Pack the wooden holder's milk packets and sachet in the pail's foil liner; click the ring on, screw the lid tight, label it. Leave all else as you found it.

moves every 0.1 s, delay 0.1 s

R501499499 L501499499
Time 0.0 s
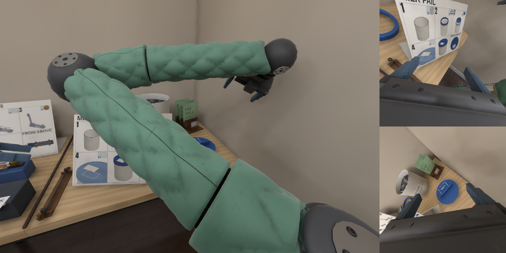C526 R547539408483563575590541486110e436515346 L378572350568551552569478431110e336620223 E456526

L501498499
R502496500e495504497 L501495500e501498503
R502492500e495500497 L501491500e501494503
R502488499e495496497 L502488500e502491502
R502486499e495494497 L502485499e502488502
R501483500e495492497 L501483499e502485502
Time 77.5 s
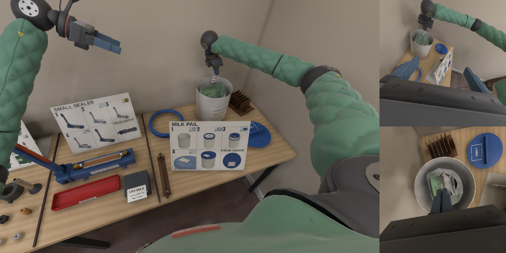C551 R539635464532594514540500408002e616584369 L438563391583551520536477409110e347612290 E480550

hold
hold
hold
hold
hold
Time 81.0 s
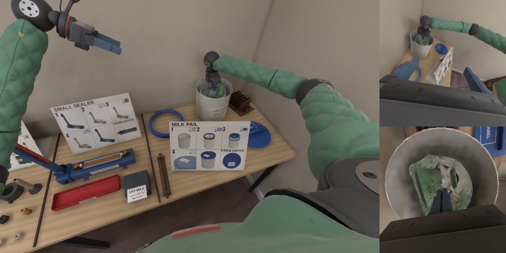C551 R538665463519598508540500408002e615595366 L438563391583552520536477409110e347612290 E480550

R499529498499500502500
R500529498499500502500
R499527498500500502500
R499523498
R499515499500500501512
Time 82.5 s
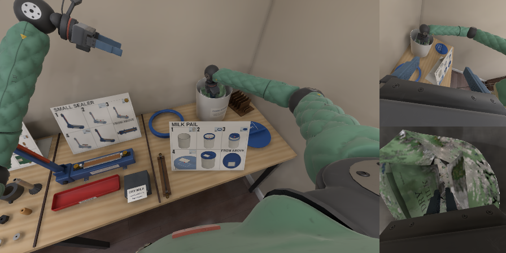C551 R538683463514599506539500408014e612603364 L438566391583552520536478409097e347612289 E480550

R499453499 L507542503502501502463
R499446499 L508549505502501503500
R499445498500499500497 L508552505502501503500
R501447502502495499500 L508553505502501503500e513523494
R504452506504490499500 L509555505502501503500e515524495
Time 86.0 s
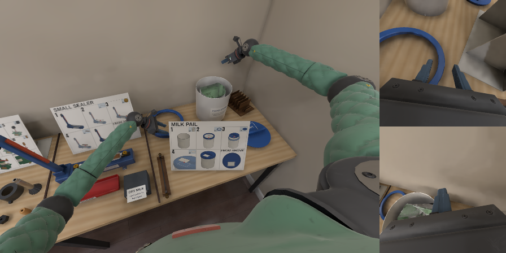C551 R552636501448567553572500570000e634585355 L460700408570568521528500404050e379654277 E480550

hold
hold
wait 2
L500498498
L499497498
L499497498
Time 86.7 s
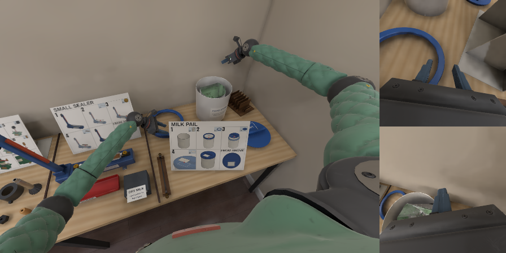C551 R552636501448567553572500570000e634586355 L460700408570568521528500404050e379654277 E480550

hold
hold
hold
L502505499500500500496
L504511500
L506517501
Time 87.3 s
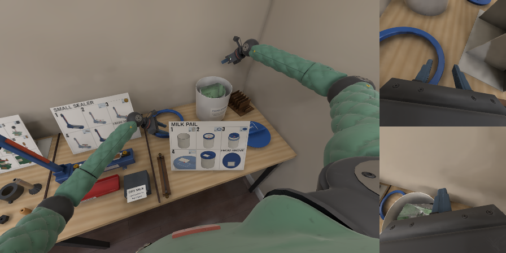C551 R552636501448567553572500570000e634586356 L461702408570568521528500404046e379654277 E480550

L506520502
L507522501
L506520501
L505516501
L503509500
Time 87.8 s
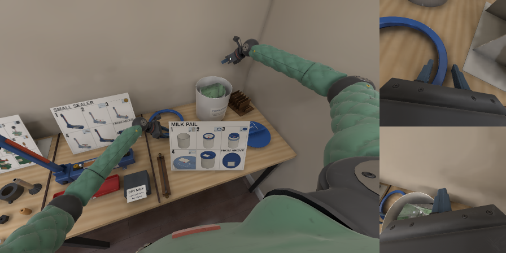C551 R552636501448567553572500570000e634586355 L464713410570568521528500404046e385656279 E480550

L502504499
L500500499
hold
L499498499500500500460
L499498499500500500460
L500498499500500500460
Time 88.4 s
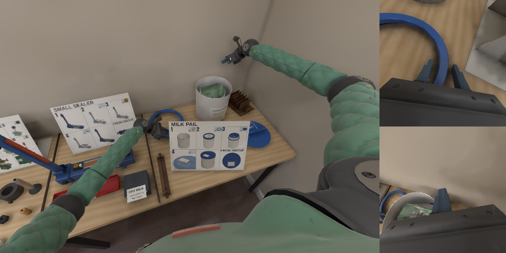C551 R552636501448567553572500570000e634586355 L465716410570568521528500404046e387657279 E480550

L500498498500500500467
hold
L499498499
hold
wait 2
L500489499e506499506
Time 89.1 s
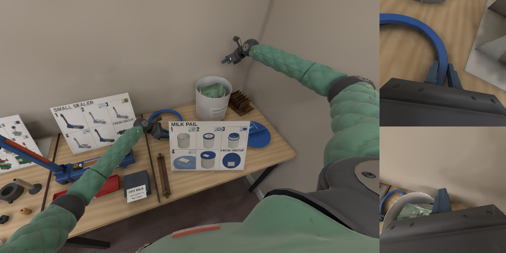C551 R552636501448567553572500570000e634586355 L465715410570568520528500404022e387657279 E480550

L500477499
L502464499
L504454500
L509449502501501500500
L514446504
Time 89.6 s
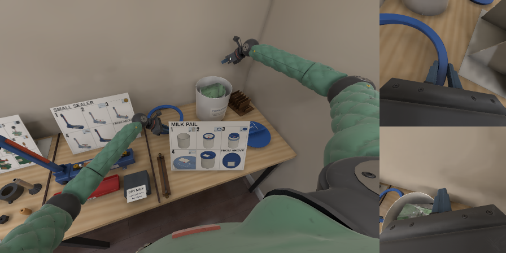C551 R552636500448567553572500570000e634586355 L466702410570568521528500404022e383654280 E480550

L517446505500502499500e506487522
L518445504e508487523
L518446504e507485524
L518445505501501500500e507483526
R499497498 L518446505501502500500e509483527
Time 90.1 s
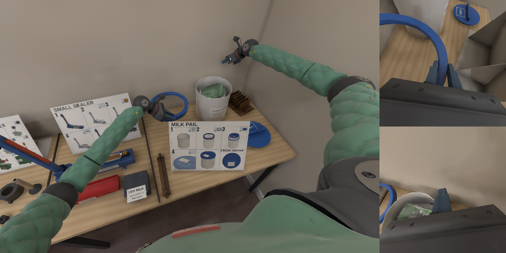C551 R552636500448567553572500570000e634586355 L475674413571568519527499404022e381647288 E480550

L519447505e511482528
L522447507501502500500e515481530
L526451508
L533458509500502500500
L539464511501503500500
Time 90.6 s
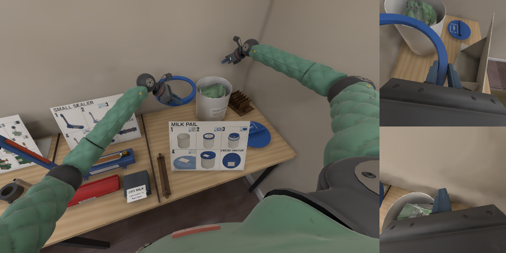C551 R552636500448567553572500570000e634586355 L488646417571568517523500403022e386638301 E480550

L545477514501503500500
L549488515501503500500
L551498515501503500500e550489527
L551503516501503500500
L550509515501503500500
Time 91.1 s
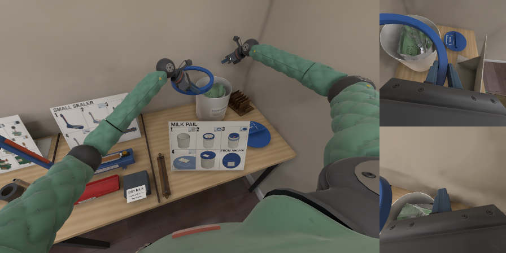C551 R552636500448567553572500570000e634586355 L512636425572568513517500402022e403630316 E480550

L548512514501503500500
L543513513501502500500
L536512511501502500500
L527511508e540491510
Re488503508 L517506505e532493507
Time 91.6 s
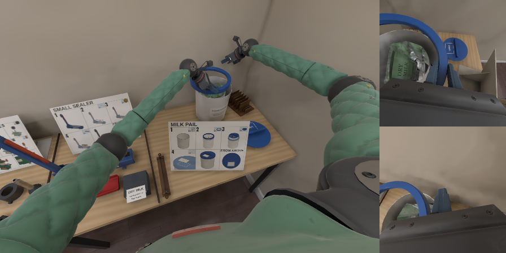C551 R551636500448567553572500570000e634585355 L537643434573568508512499401022e425624325 E480550

L507502501501500500500
hold
hold
hold
R492500496 L500503498
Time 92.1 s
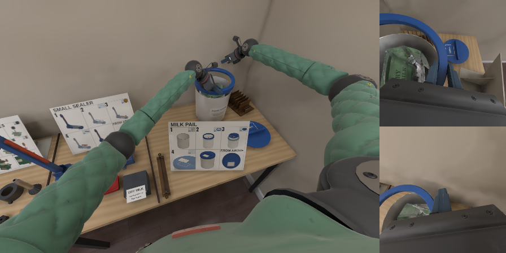C551 R551636500448567553572500570000e634584355 L542646435573568508511500401022e431624325 E480550

R482503492 L500508498
R470507488 L500510497
R465509486500499500500 L499509498
R466510486 L499509498
R475510489 L499508498
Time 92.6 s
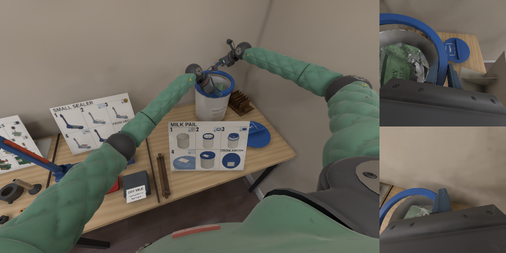C551 R540640496448567553571500570000e631586356 L542651435573568508511500401022e431625324 E480550

R484513492 L500508498
R492516496 L500509499
R497516497 L499508499
R500512498 L499506498
R500505498
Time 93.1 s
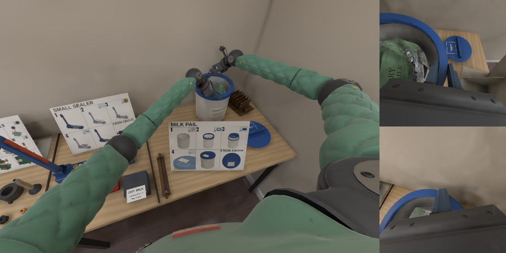C551 R532648493447567553571500571000e629590357 L543657435573568508511500401022e433627323 E480550

hold
hold
hold
hold
hold
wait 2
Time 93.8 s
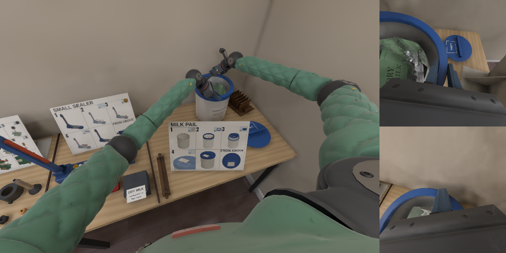C551 R532650493447567553571500571000e628591357 L542658435573568508511500401022e433627323 E480550

hold
R499501498 L499498499
R499504498 L499499499
R499504498 L499500498
R499502498 L499500498
R499502498 L499501498
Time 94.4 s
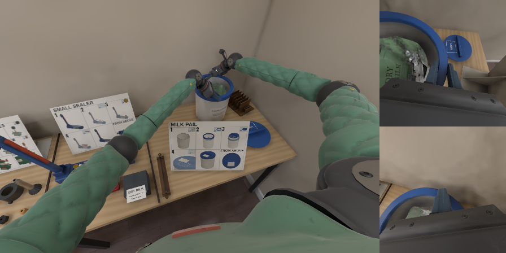C551 R532652493447567553571500571000e628592357 L542658435573568507511498401022e433627323 E480550

R499503498 L499503498
R499503498 L499503498
R499503498 L499505498
R499504499
R500504499
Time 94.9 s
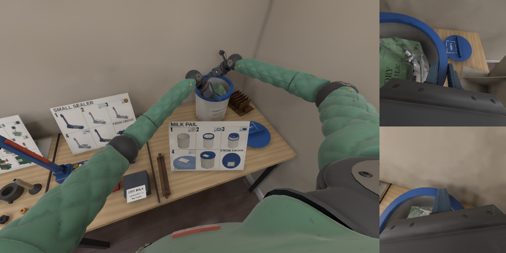C551 R532653494447566553571500571000e628593358 L543659436573568507511499401022e434627324 E480550

R500504498
hold
L499505497
R499502498
hold
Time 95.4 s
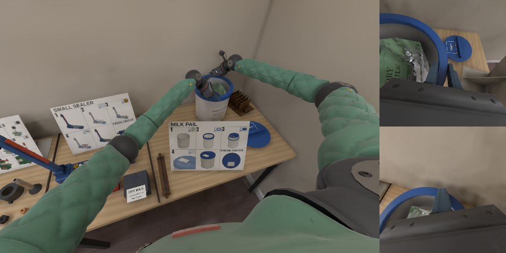C551 R533654494447566553571500571000e627593358 L543658436573568507511499401022e434627324 E480550

hold
hold
hold
hold
hold
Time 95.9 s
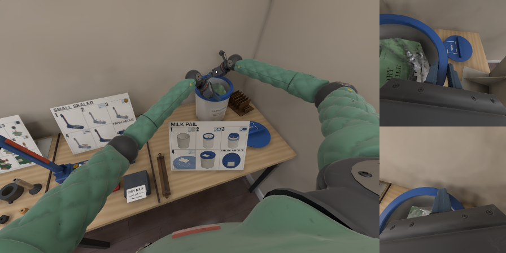C551 R532654494447566553571500571000e627593358 L543658436573568508511500401022e434627324 E480550

hold
hold
hold
hold
hold
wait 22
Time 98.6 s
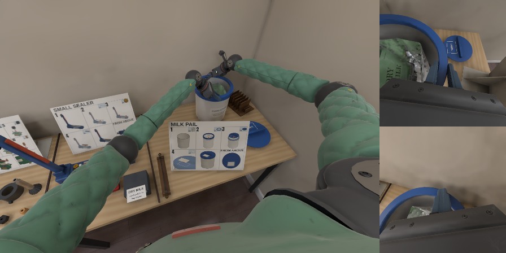C551 R532654494447566553571500571000e627593358 L543658436573568508511500401022e434627324 E480550

hold
hold
hold
hold
hold
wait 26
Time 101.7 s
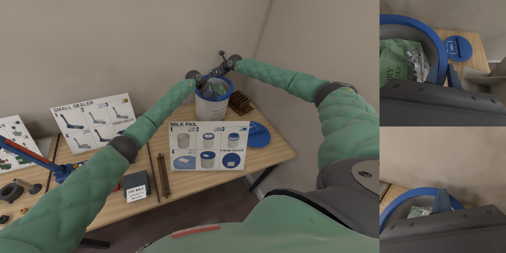C551 R532654494447566553571500571000e627593358 L543658436573568508511500401022e434627324 E480550

Re488510505
Re486520502
Re484529499
Re483532498
Re481532498
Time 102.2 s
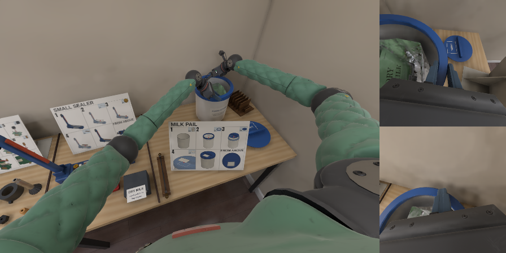C551 R532654494447566553571500571000e626598356 L543658436573568508511500401022e434627324 E480550

Re479532498
Re478532497
Re477531498
Re475531498
R499501499e473531498
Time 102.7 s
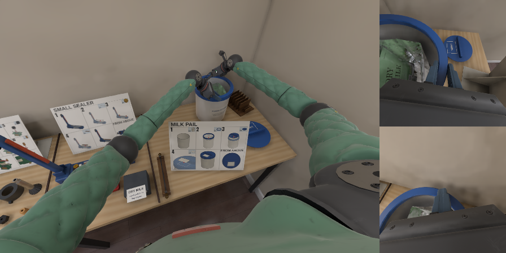C551 R532654494447566553571500571000e621612352 L543659436573568508511500401022e434627324 E480550

Re472530498
Re470530498
Re468528498
Re471523499
hold
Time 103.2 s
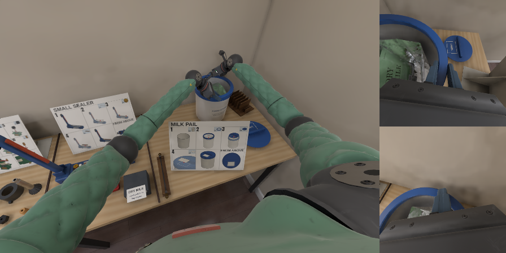C551 R532654494447566553571500571000e612627348 L543658436573568508511500401022e434627324 E480550

R500501498
hold
hold
hold
R500492498 L499500497
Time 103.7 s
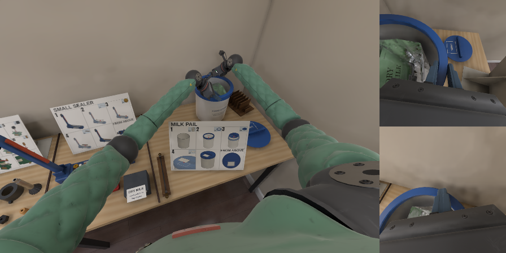C551 R533654494447566553571500571000e609630347 L543658436573568508511500401022e434627324 E480550

R503484498499502499540 L499496498500500500519
R515480498497507500540 L499495498
R526484495494511501540e503496501 L499493498
R534491493493514502533 L499488497
R537498493492516502500 L497481498501499500460
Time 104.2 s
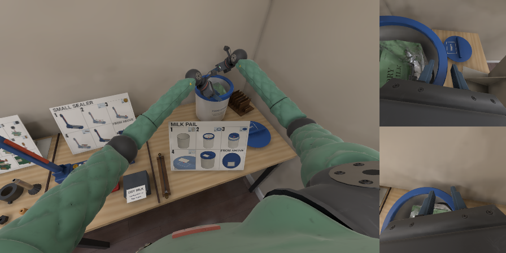C551 R541647492453570554579505561049e613628346 L543657435573567508511500401041e433627323 E480550

R538501494492517502500 L490475502501494500460
R538501495491517502500 L481474506500489499460e492497501
R536502493491517502500 L474481509500485499460e489502498
R534503490492517502500 L471491510501484499500
R534504487492517501500 L469495510501482499500
